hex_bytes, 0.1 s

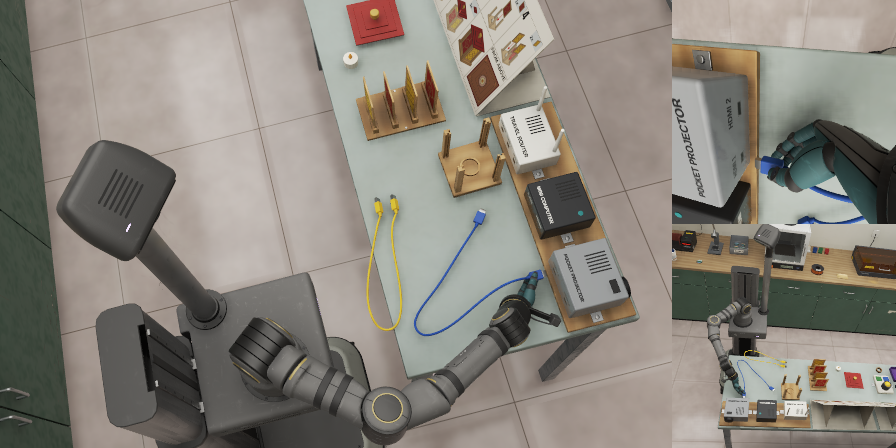R 303 1662 499, 44 20 87, -14 98 -16, 7, tips 13 29 104, 20 48 105, 4 49 105. Base. Camera 1705, -7 93 36, 100 8 0

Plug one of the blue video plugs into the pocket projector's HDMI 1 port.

812804815800800800FFF800800800800800800800800800800800800
